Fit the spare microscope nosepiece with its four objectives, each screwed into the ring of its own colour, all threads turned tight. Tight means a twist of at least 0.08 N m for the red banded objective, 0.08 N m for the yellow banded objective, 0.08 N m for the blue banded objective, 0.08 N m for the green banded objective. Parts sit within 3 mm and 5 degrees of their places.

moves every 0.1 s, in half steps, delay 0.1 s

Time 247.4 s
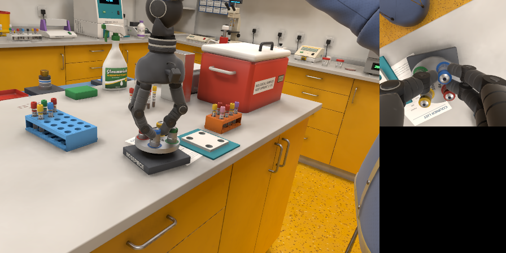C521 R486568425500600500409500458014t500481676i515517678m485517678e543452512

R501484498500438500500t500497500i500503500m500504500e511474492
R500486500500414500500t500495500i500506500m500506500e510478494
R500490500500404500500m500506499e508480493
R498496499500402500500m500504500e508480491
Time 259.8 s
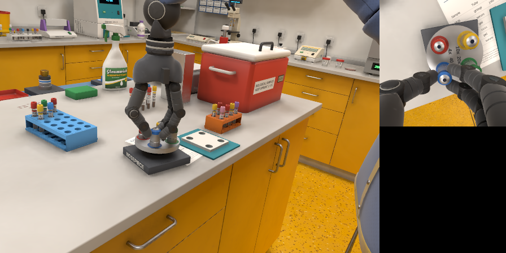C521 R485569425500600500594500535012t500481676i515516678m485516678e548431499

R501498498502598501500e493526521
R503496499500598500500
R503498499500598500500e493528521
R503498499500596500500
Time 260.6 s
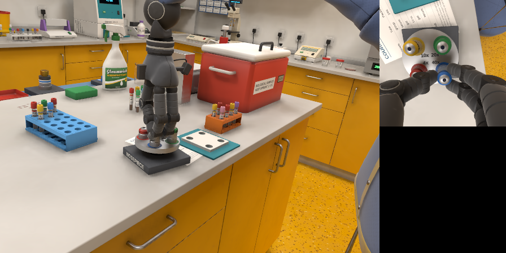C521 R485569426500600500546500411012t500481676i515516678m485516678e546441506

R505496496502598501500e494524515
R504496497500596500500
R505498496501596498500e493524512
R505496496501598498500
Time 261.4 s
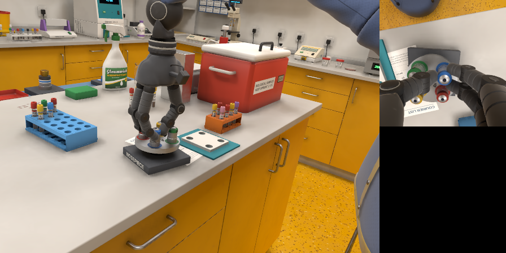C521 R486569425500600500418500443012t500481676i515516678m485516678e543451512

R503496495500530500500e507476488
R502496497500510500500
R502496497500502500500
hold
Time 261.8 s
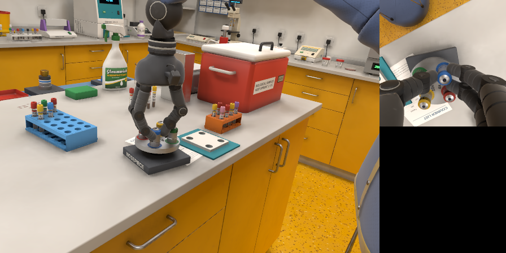C521 R486569425500600500408500460012t500481676i515516678m485516678e544447510

Rt500513495i500490496m500490496
Rt500506498i500495498m500496498
R502494497t500499500i500501500m500501500
R502488497500488500500t500498500i500502500m500502500
R502484497500472500500t500497500i500503500m500503500
R501484498500446500500t500496500i500503500m500503500
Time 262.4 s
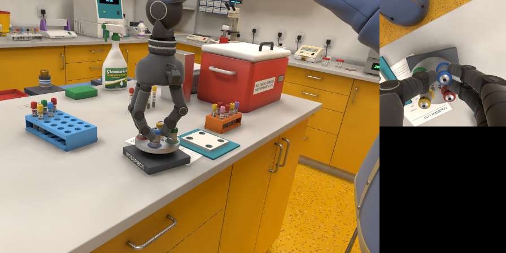C521 R486569425500600500410500457016t500480676i515518679m485518678e544447510

R500488500500420500500t500495500i500507500m500506500e509478491
R498492499500406500500t500497500e510474487
R498494499500402500500t500498500i500504500e507476488
R498496499500402500500m500501500
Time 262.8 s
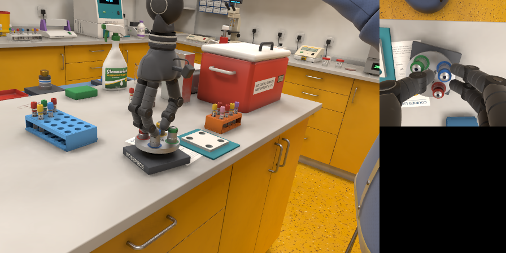C521 R486566425500600500443500418026t500475676i515523678m485524678e546442508

R498496499500402500500e507480488
R499498497500402500500
R499498497500402500500e506478485
R497496496500402500500
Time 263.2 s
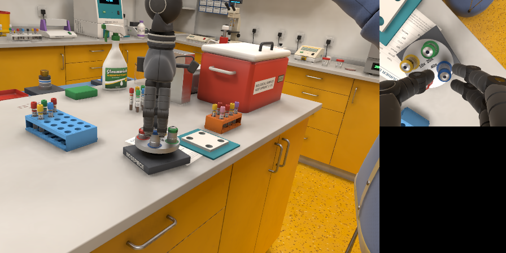C521 R486566426500600500513500401028t500474676i515524678m485525678e548437505

R497498496498404499500e504478484
R500498496498402499500
R500498496499402502500
R500498496499402502500e506478481
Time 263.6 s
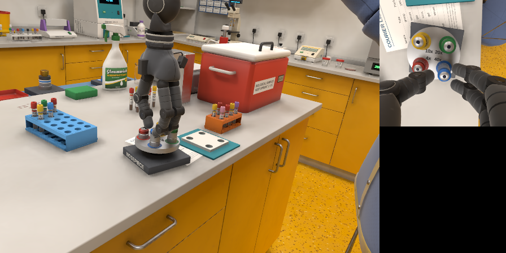C521 R485566425500600500576500434028t500474676i515524678m485525678e549431500

R500498496500402500500
R499496493500404500500
R501498494500404500500e506478478
R502498497500402500500
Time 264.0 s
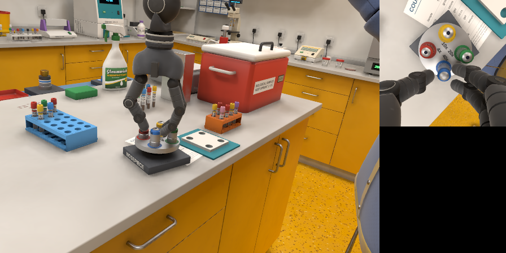C521 R485566425500600500600500502028t500474676i515524678m485525678e550426496

R502496497500400500500e508476477
R503496495497398501500e509476475
R503496495497398501500
R505498496500398500500
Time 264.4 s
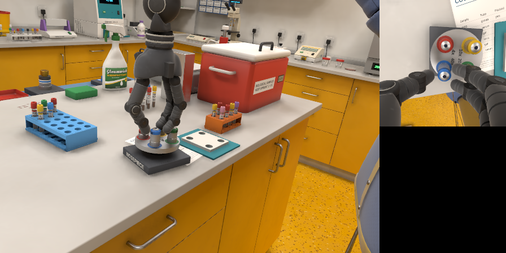C521 R485566424500600500572500569028t500474676i515524678m485525678e552420490

R504498497500398500500e507478472
R504498497500400500500
R504500497498398499500e507480472
R504504497498400499500
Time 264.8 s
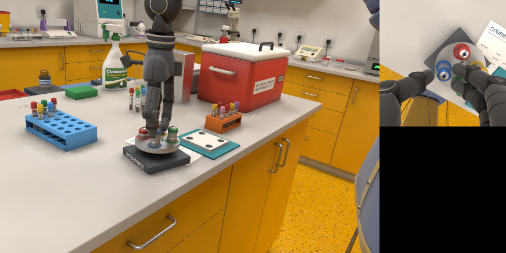C521 R486566424500600500505500600028t500474676i515524678m485525678e555415483

R504508497500416500500e494504499
R504510497499436502500e485528531
R501508498500464500500e486530533
R500502500500488500500e491518516
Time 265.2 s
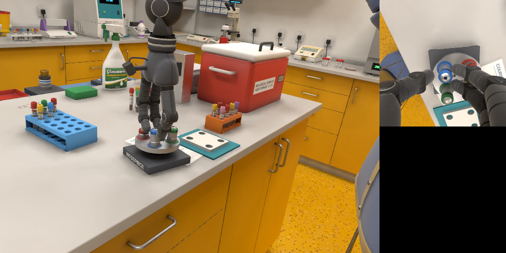C521 R486568424500600500445500583028t500474676i515524678m485525678e554415483

R502498497500498500500
hold
Rt500502501i500497500m500497500
Rt500504501i500494500m500494500
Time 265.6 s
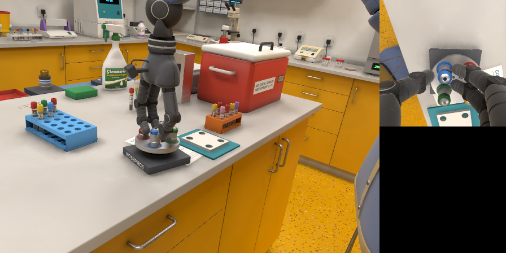C521 R486569424500600500440500580028t500474676i515524678m485525678e553417485

R498500499t500505500
R499502497t500506500i500494500m500494500
R502502497t500506500i500494500m500494500
R502500497500504500500t500506500i500498500m500494500
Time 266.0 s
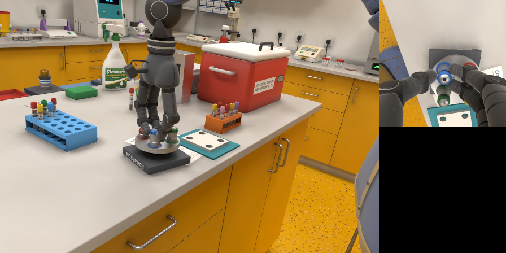C521 R486569424500600500440500580018t500479677i515519679m485519678e553417485

R502498497500508500500t500504498i500496498m500496498
R502500497500520500500t500509495i500491496m500492496
R499500497500534500500t500515492i500486494m500488494
R499498497502558501500
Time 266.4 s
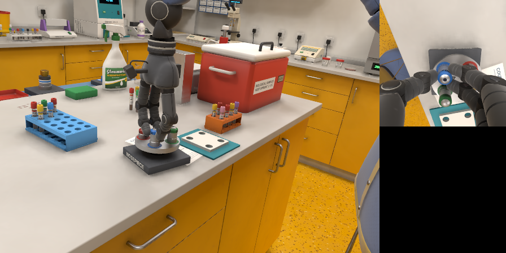C521 R486569424500600500447500584014t500482677i515518678m485517678e553418486

R500496496502582501500t500515494m500489496e489522519
R497496496500596500500
R499496497500596500500e489526524
R499496497501596498500
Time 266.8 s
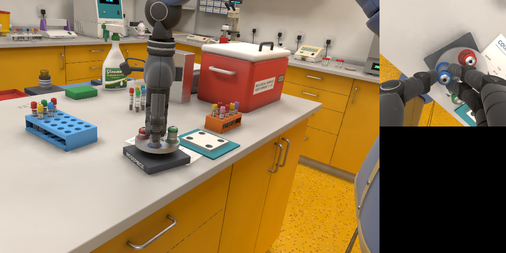C521 R486569424500600500499500600012t500482676i515517678m485516677e551422490

R499496497503598499500
R498496499502598501500e491528525
R498496499502598501500
R500496500500596500500e492528523
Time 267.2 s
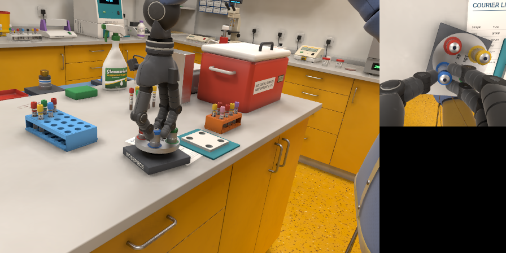C521 R485569424500600500566500575012t500482676i515517678m485516678e549427495

R500496500500598500500
R500496500502598501500
R501496498503598499500e491526520
R503496499501596498500
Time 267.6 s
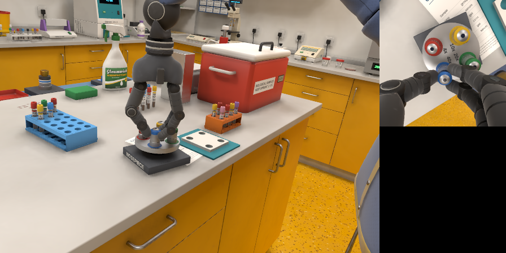C521 R485569425500600500599500512012t500482676i515517678m485516678e548433500

R503496499500598500500e494526519
R503496499502598501500
R503496499503598499500
R504496497501596498500e493526517
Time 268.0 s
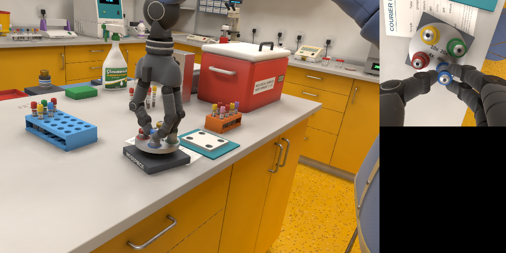C521 R485569425499600500582500443012t500482676i515517678m485516678e546438504

R504496497500596500500
R505496498502596501500e496524516
R506496497500598500500
R505496496501598498500e493524512
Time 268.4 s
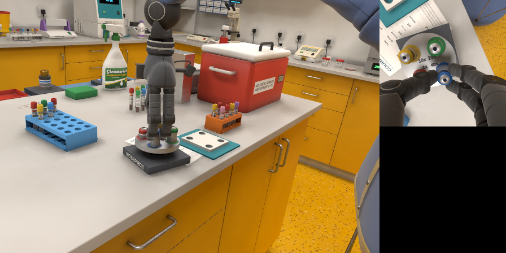C521 R485569426500600500524500403012t500482676i515517678m485516678e545444508

R505496496501596498500
R506496494503598499500e491522511
R506496494500598500500e493524512
R506496494500598500500e495524513
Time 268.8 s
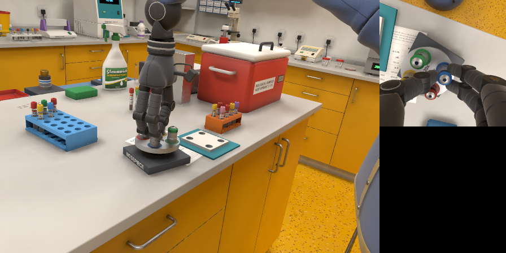C521 R486569426500600500453500412012t500482676i515517678m485516678e544448510

R503496495500598500500i500490496e494526510
R500496496502598501500i500493497m500486495
R499496497502588501500
R498496499500552500500t500514494i500497498m500482493e497512505
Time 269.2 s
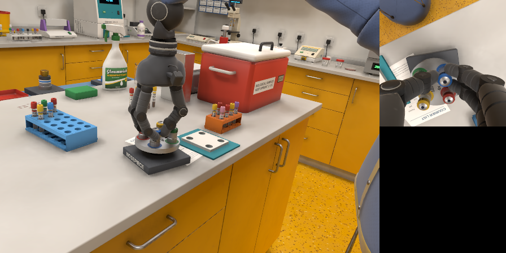C521 R487569425500600500407500464010t500483676i515511676m485520679e542453512

hold
Ri500500499m500480493
hold
Rt500509497i500499500m500487496
Rt500502499i500499500m500497499e505490498
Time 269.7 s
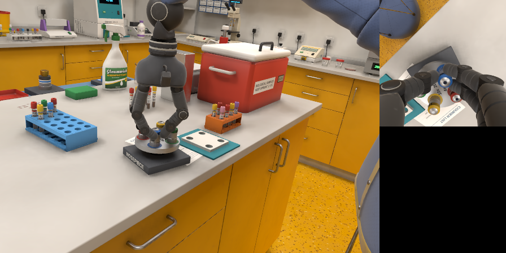C521 R487569424500600500401500486010t500483676i515509676m485521679e542454513

R499492502t500499500i500501500m500501500e508478493
R499490502t500498500i500503500m500502500e510472490
R500482504t500497500i500504500m500503500e512472491
R501462503t500495500i500507500m500505500e516470495
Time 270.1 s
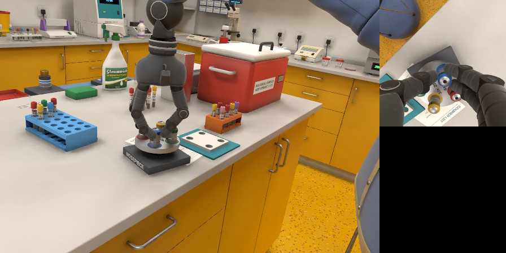C521 R487569424500600500401500486015t500480676i515512677m485523679e543450511

R503442502501496503500t500485499i500517500m500512499e524466502
R507418499500484516500t500479500i500527500m500519499e549454516
R516406495501472531500t500474500i500527501m500524499e571446528
R524400498504462541500t500480501i500524501e589442538
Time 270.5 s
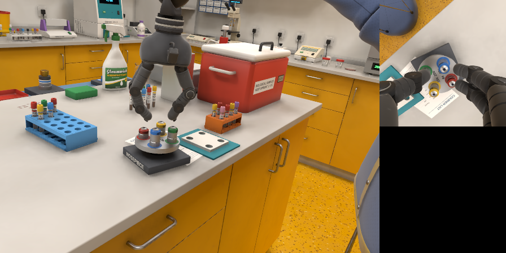C521 R487555425492600500403492479048t500464676i515532677m485536678e550442512

R527406497508460543500t500488500
R522428498506470533500m500504500
R513452498504482521500
R504478497
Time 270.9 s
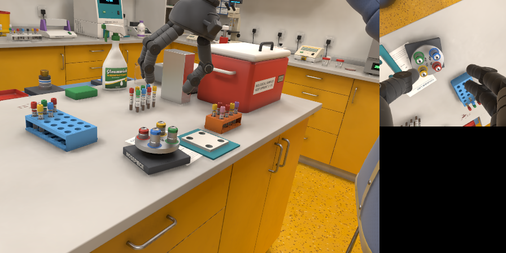C521 R492537425465593499416468456079t500448677i515550678m485550678e567431519

R500492496
hold
hold
hold
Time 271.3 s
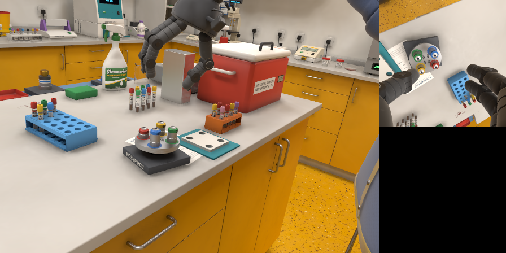C521 R492536425463593498418467454080t500448676i515550678m485551678e569430520

hold
R502498497
hold
hold
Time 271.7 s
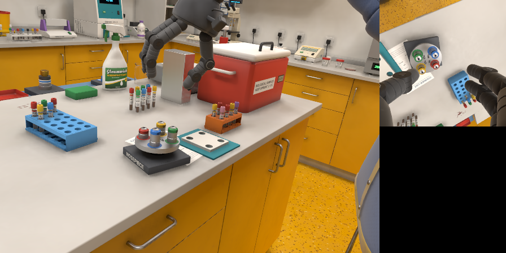C521 R492536425463593498418467454080t500448676i515550678m485551678e570430520

hold
hold
hold
hold
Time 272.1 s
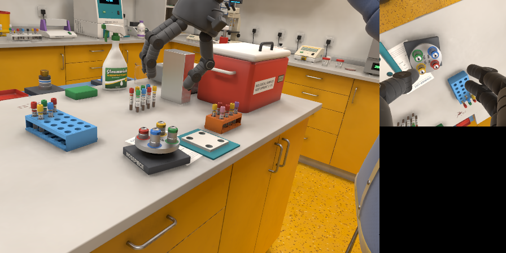C521 R492536425463593498418467454080t500448676i515550678m485551678e569430520

hold
hold
hold
hold
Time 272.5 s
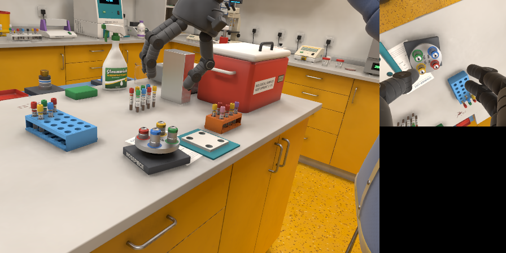C521 R492536425463593498418467454080t500448676i515550678m485551678e569430520

done
